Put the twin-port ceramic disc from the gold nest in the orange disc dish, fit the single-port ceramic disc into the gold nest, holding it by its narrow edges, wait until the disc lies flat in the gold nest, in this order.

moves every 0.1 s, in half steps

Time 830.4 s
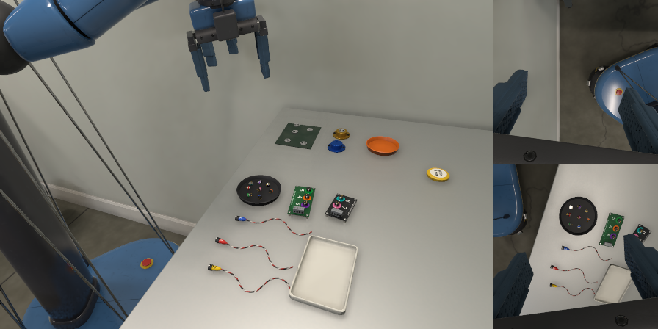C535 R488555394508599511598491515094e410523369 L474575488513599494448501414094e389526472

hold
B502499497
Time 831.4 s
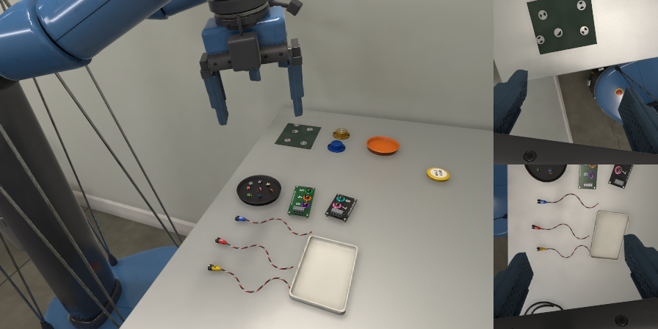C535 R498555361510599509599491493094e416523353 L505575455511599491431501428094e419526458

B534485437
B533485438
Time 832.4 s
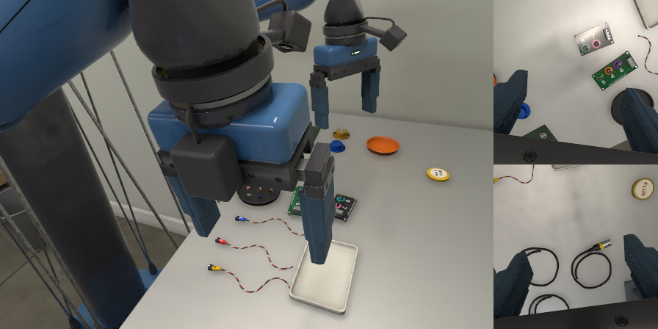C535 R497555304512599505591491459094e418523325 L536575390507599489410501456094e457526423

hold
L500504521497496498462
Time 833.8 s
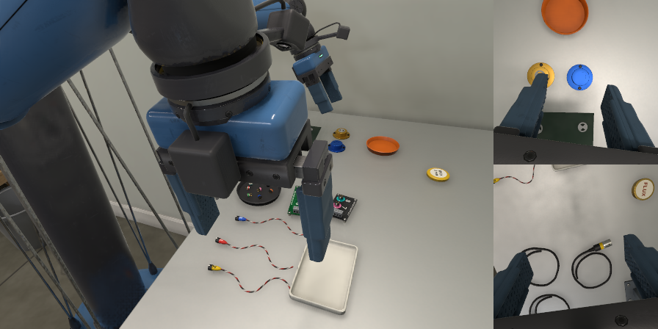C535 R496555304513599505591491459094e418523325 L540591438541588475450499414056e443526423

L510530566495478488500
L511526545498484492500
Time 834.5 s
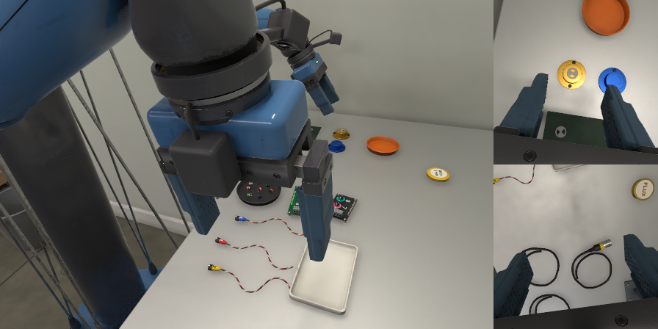C535 R497555305513599505591491459094e418523325 L543598450550584479462500408056e447526424

hold
hold
L501500498
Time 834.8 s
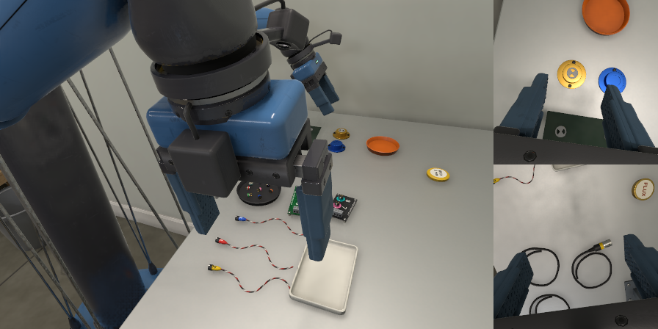C535 R496555305513599505591491459094e418523325 L543598450550584479462500408056e447526424

hold
hold
hold
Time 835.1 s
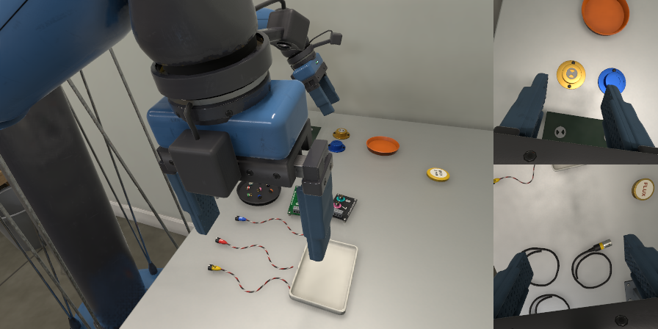C535 R497555305513599505591491459094e418523325 L543598449550584479462500408056e446526424

L506504497502502504464
L515510495506504510500
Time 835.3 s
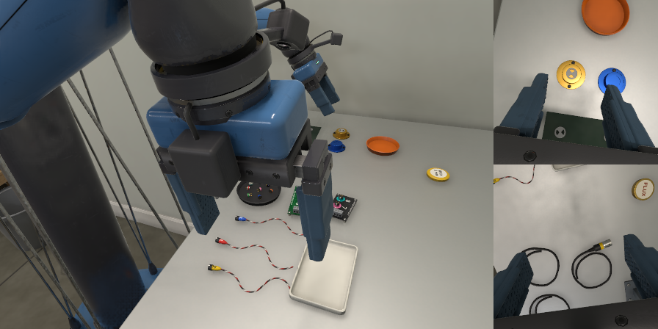C535 R496555305513599505591491459094e418523325 L543598449549585479461500408056e447527425

L519518495508508518500
L521524491509510524500
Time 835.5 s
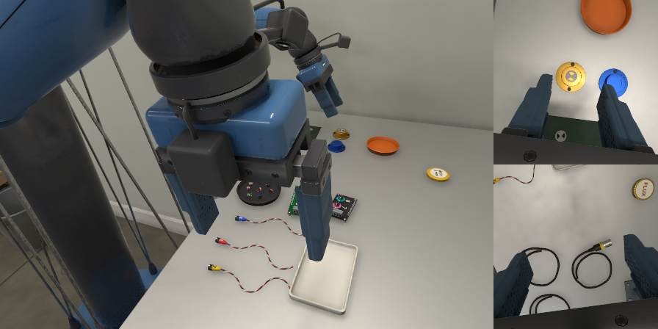C535 R496555305513599505591490459094e418523325 L546600448543588481459500409041e451527427

L524528491513512526500
L524530491516512528500
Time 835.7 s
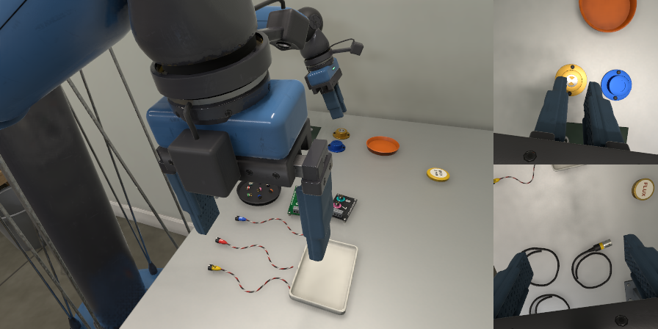C535 R496555305513599505591490459094e418523325 L548603448536592482456500410020e458526429

L521528491514512527500
L518524492514510524500
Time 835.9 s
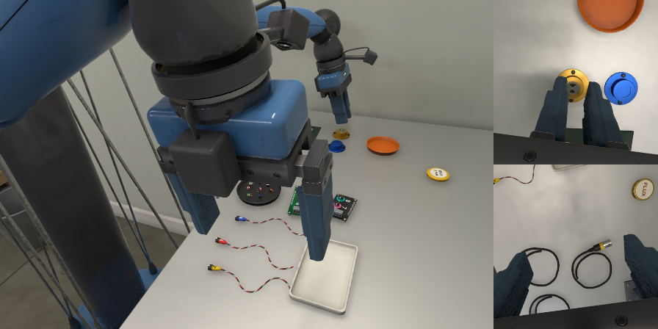C535 R497555305513599505591491459094e418523325 L550606447525596487452500412020e465525431

L513522494512508519500
L509520496508506514500
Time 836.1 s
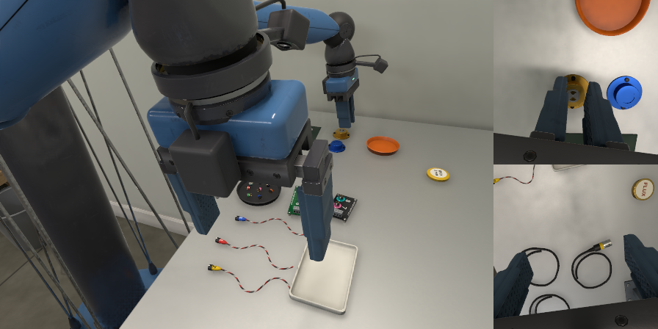C535 R497555305513599505591491459094e418523325 L553610446515599492448501415020e471524432

L505518499504504509500
L502514501
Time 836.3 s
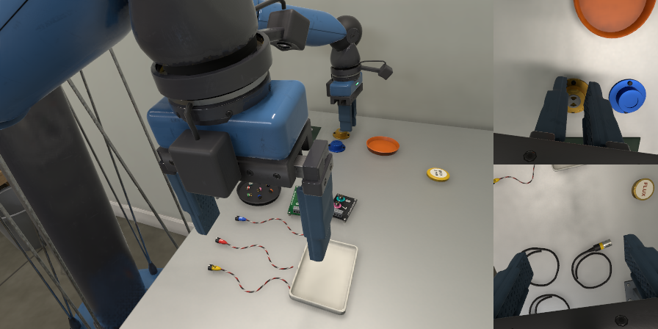C535 R497555305513599505591491459094e418523325 L553612446511599493446500416020e475523432

L500510500
L500508500
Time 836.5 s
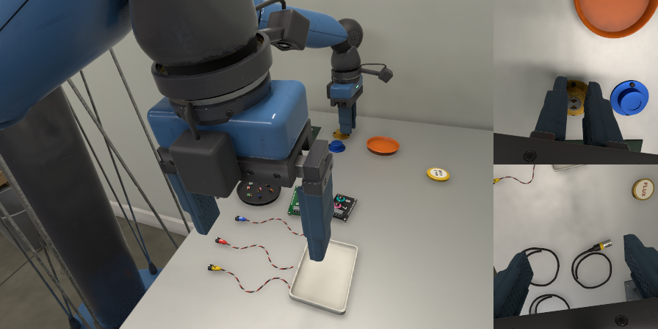C535 R497555305513599505591491459094e418523325 L553613446510599493446500416020e476522432

hold
hold
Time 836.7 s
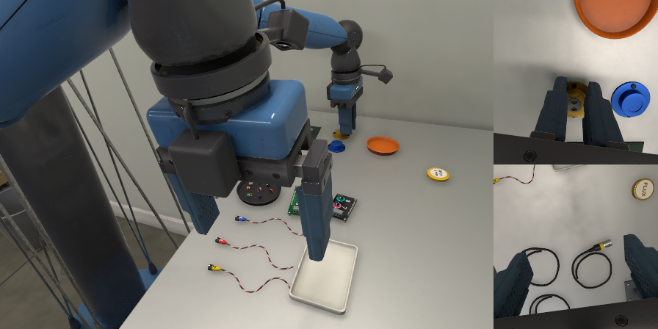C535 R496555305513599505591491459094e418523325 L553614446511599493446500416020e476522432

L499500497
L499500497500500500495
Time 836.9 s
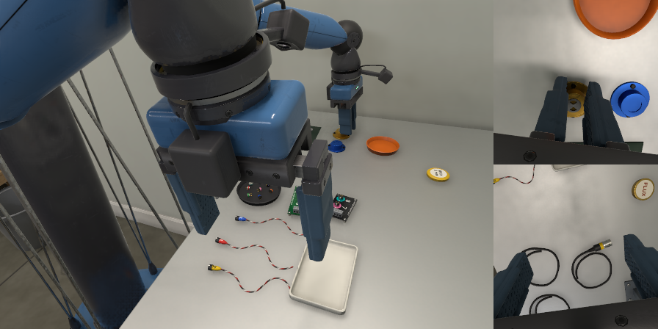C535 R496555305513599505591491459094e418523325 L553614445511599493446500416020e476522432

hold
hold
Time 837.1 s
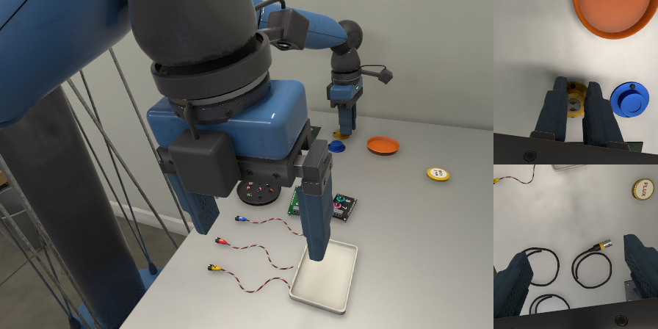C535 R496555305513599505591491459094e418523325 L553614445511599493446500416018e476522432

hold
hold
L499500502
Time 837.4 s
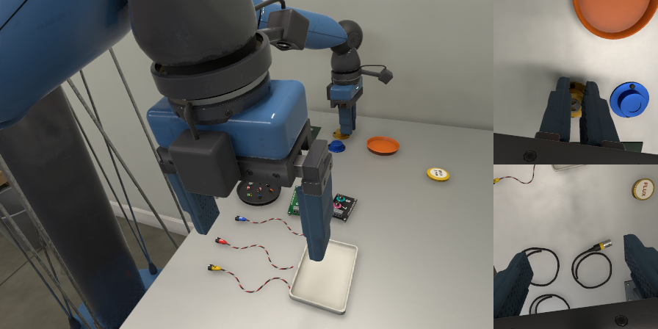C535 R496555305513599505591491459094e418523325 L553614445511599493446500416015e476522432

L498500503
hold
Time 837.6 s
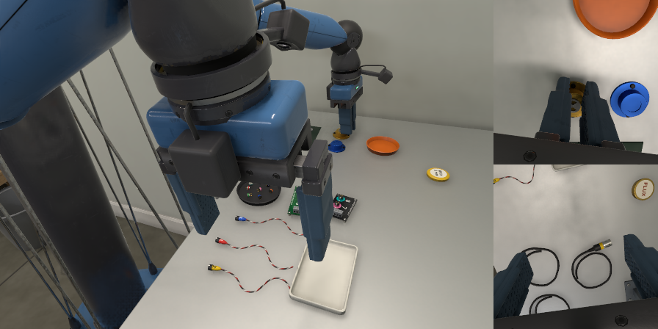C535 R496555304513599505591491459094e418523325 L553614445511599493446500416015e476522432

L496500502
hold
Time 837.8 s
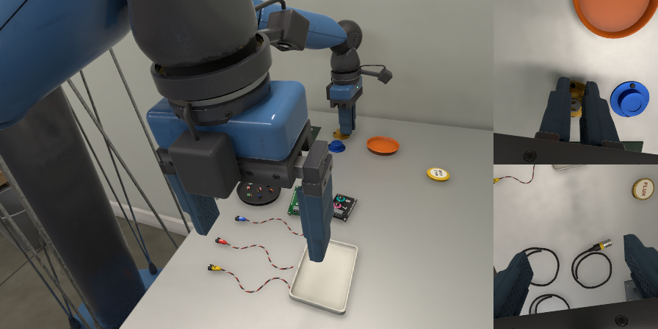C535 R496555304513599505591491459094e418523325 L553614445511599493446500416015e476522432

L496500502500500500497
L496500502500500500509
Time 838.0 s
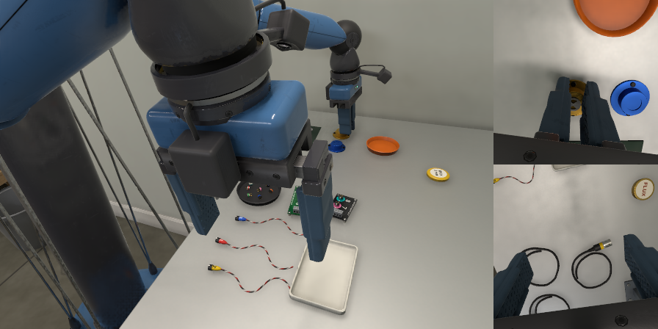C535 R496555304513599505591491459094e418523325 L553614446511599493446500416016e476523432

L495498504
L495498504
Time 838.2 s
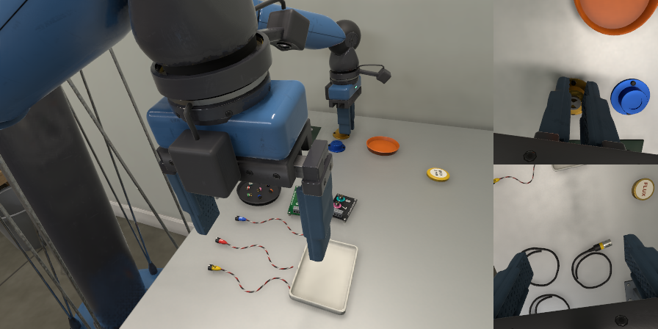C535 R497555305513599505591491459094e418523325 L552613446511599493446500416016e475523432

L495498504
L494498506
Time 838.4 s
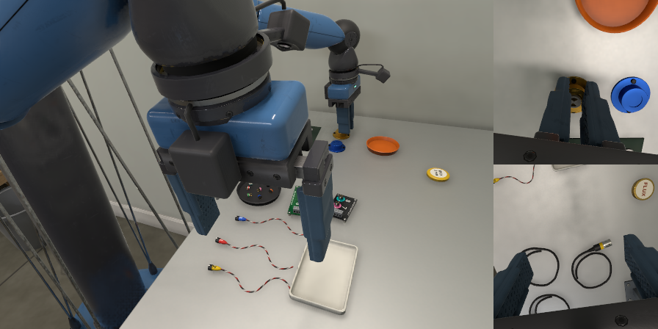C535 R497555304513599505591491459094e418523325 L552613446511599493446500416016e475523432

L494498506
L496496502
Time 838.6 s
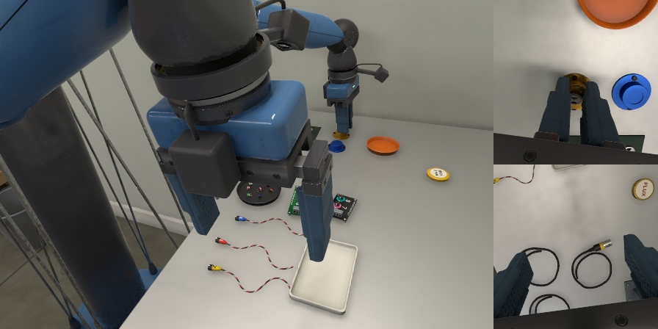C535 R496555304513599505591491459094e418523325 L551613447511599493446500416016e474523432

L500490500
L503484499
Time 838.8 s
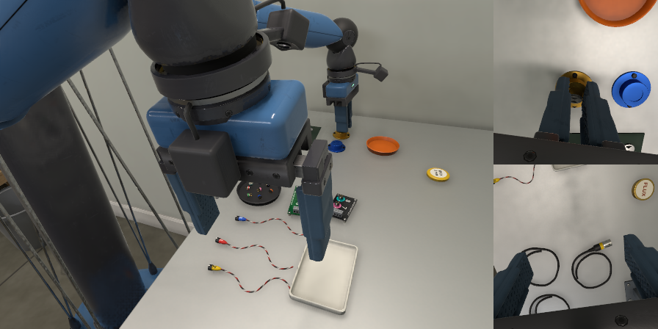C535 R496555305513599505591491459094e418523325 L551613447511599493446500416016e474523432

L503482499
L501488498
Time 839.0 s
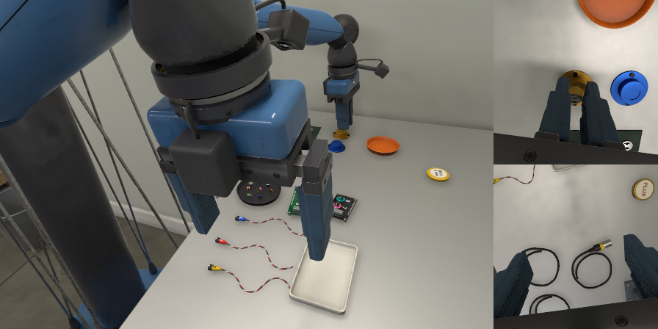C535 R497555305513599505591491459094e418523325 L552610447511599493446500416016e473523432

hold
hold
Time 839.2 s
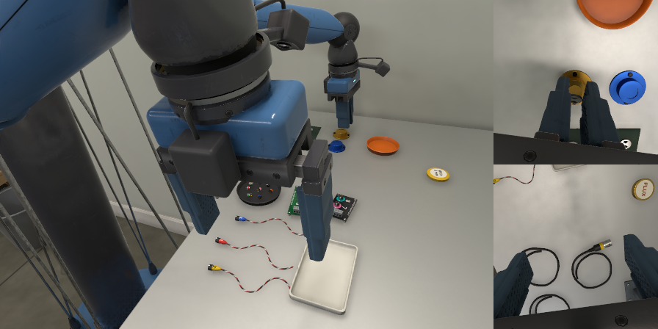C535 R496555305513599505591491459094e418523325 L552610447511599493446500416016e473523432

hold
L509490492499500497500
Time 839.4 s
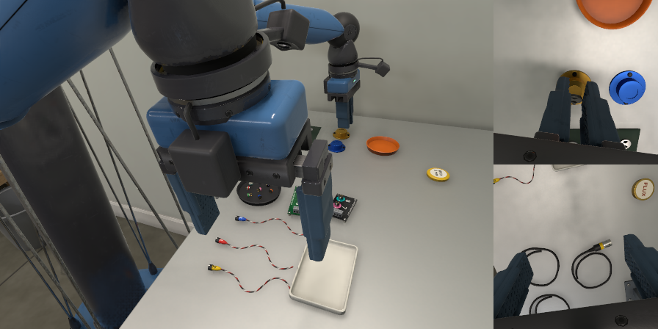C535 R496555305513599505591491459094e418523325 L552610446511599493446500416016e473523432

L523482481497500494500
L540484463493500489500
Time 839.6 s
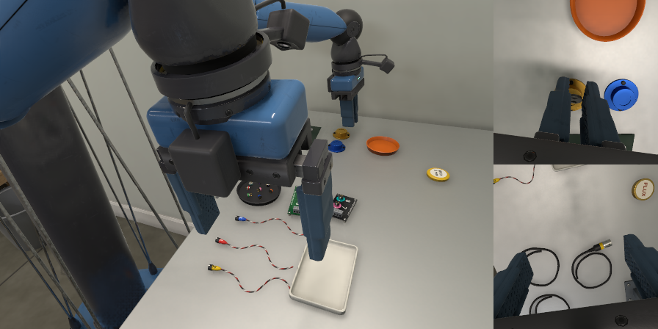C535 R496555305513599505591491459094e418523325 L555607444514599491446500416016e473523431

L558492448488500484500
L562498446488500481500
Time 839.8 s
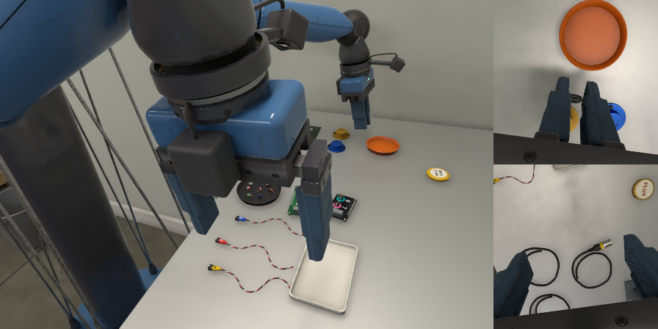C535 R496555305513599505591490459094e418523325 L562607437520597487446500416016e476523431

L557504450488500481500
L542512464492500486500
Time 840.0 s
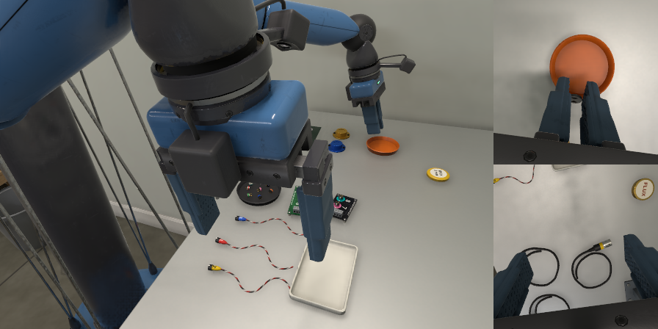C535 R497555305513599505591491459094e418523325 L568608432526595483446500416016e478522431

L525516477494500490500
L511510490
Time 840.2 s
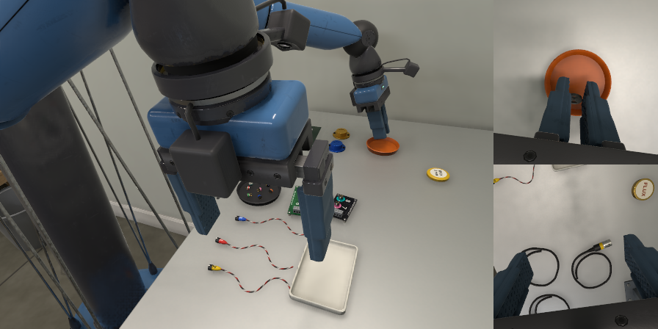C535 R497555305513599505591491459094e418523325 L570610430529594482446500416016e481521430

hold
hold
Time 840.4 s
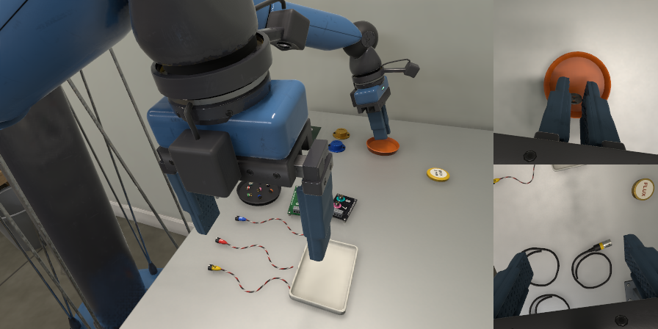C535 R496555305513599505591491459094e418523325 L570610430529594482446500416016e481521430

hold
hold
L502510497
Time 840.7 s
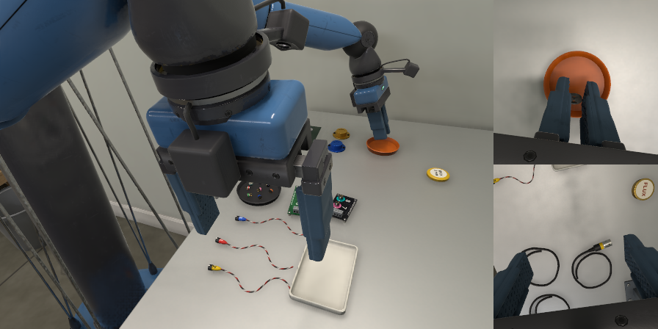C535 R496555305513599505591491459094e418523325 L570610430529594482446500416016e481521430

L507520492
L509520492
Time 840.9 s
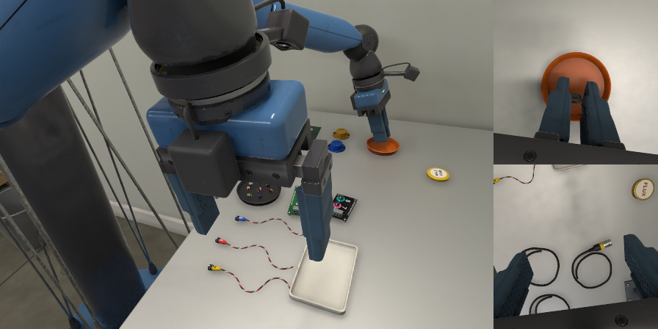C535 R496555305513599505591491459094e418523325 L571612429529594482446500416016e483520430

L508516493
L506512494
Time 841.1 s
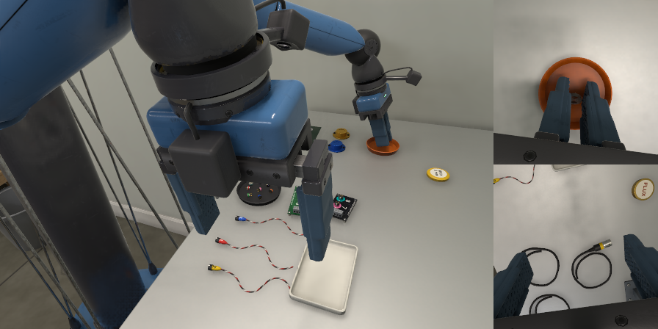C535 R496555305513599505591491459094e418523325 L571614429529594482446500416016e486519431

L505506496500500500510
L501502498500500500505
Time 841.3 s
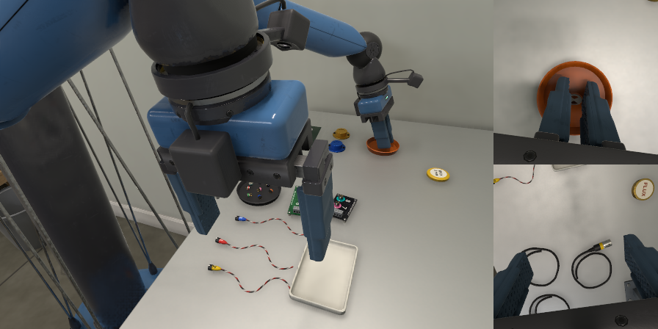C535 R497555305513599505591491459094e418523325 L572615428529594482446500416016e487518431

hold
hold
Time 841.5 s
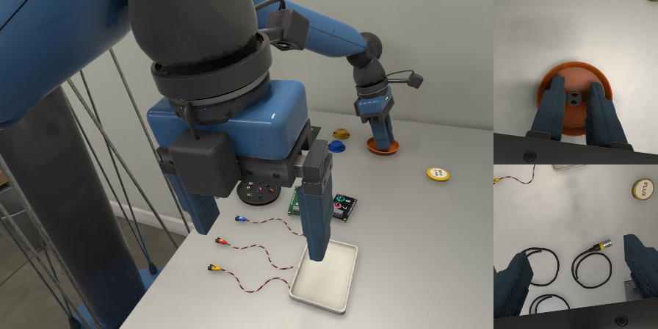C535 R496555305513599505591491459094e418523325 L572615428529594482446500416021e487518430

hold
hold
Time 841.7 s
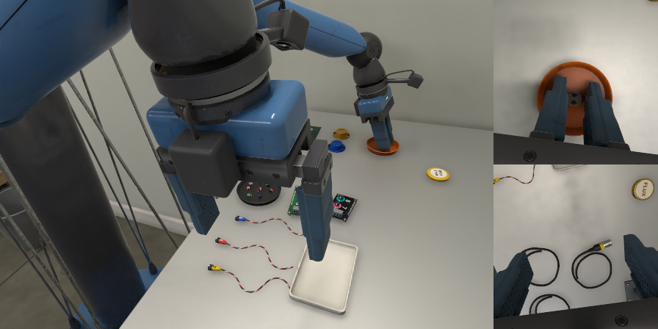C535 R496555305513599505591491459094e418523325 L572615428529594482446500416021e487518430

L497488501
L494474503
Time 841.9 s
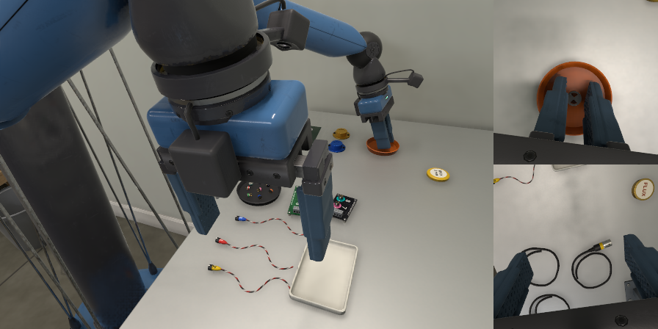C535 R497555305513599505591491459094e418523325 L572614428529594482446500416021e486519430

L477466512498500496500
L459462522497500494500
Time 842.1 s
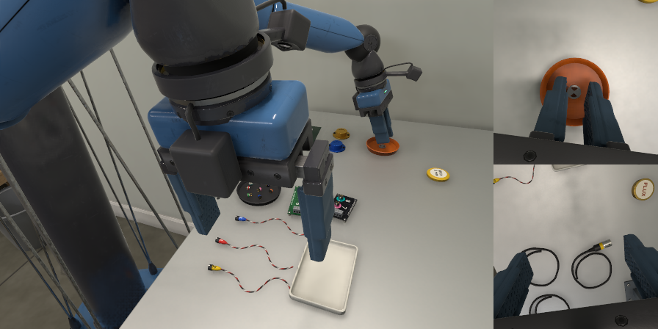C535 R497555305512599505591491459094e418523325 L571611429530594481446500416021e481521430

L437468533495500493500
L424476539493500492500
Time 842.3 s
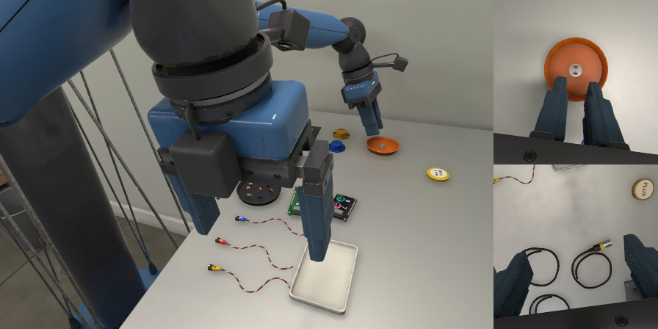C535 R497555305512599505591491459094e418523325 L564606433533592480447500415021e471524430

L415486543492500491500
L415492543493500489500
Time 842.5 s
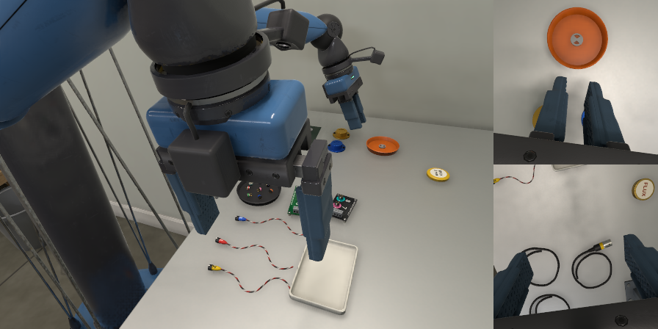C535 R496555305513599505591491459094e418523325 L554604438536590477447500415021e460526429

L415496543493500489500
L415498543494500490500
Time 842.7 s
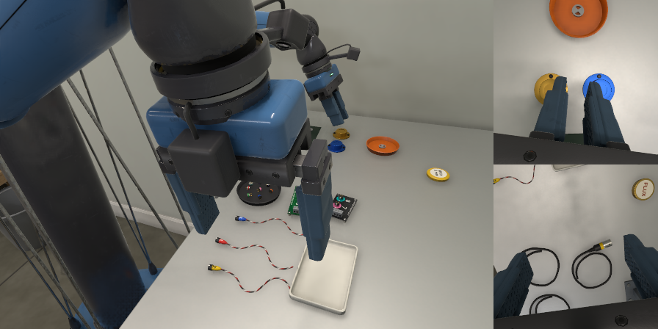C535 R496555305513599505591491459094e418523325 L545604442540588474447500415021e452527427

L417502544494500490500
L420506542495500493500
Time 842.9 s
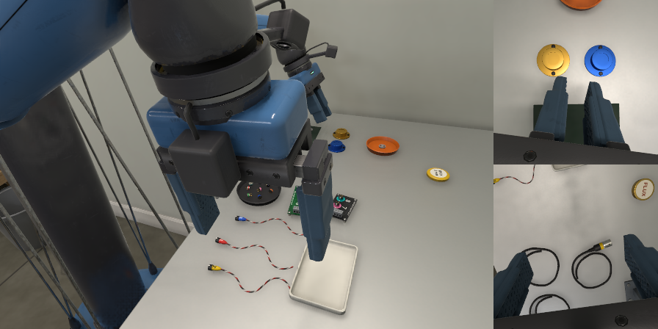C535 R496555305513599505591491459094e418523325 L535604447544586472447500416021e446526424

L430508536498500496500
L443512530
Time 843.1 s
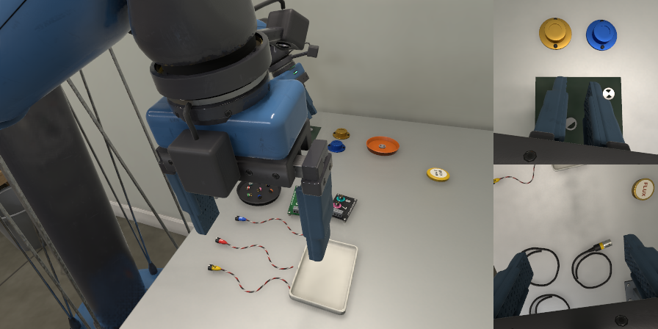C535 R496555305513599505591491459094e418523325 L528604451545584471447500415021e443526421

L460518521500500500500
L476520514
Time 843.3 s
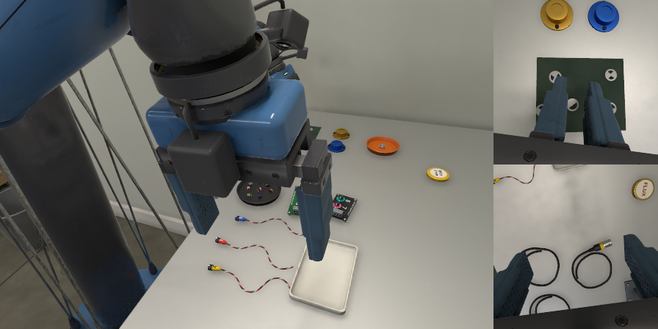C535 R496555305513599505591491459094e418523325 L523606454546584471447500416021e443526419

L490514506
hold
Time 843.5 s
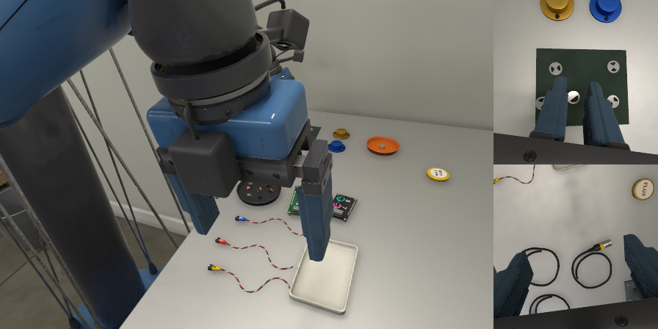C535 R496555305513599505591491459094e418523325 L522608454546584471447500415021e443526419

hold
hold
